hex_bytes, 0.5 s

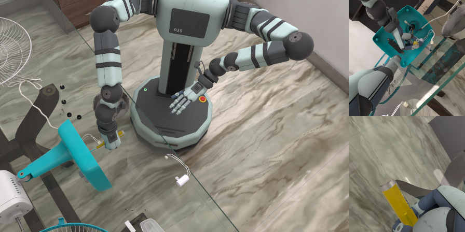R -136 1077 512, -37 86 34, 51 50 -70, 0, tips 14 35 103, 15 42 104, 5 39 51, -9 36 47. L 148 1032 659, -21 96 -20, 69 29 66, 24, tips 47 -87 62, 23 -122 80, 4 -126 89, -15 -121 82. Camera 1133, 9 86 51, 99 -11 0

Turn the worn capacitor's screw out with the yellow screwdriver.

7F87C7807C9A7AD717FFF8008008008008008008008008008008008007FD8037FE800800800B1D800800800800800800800800800800800800
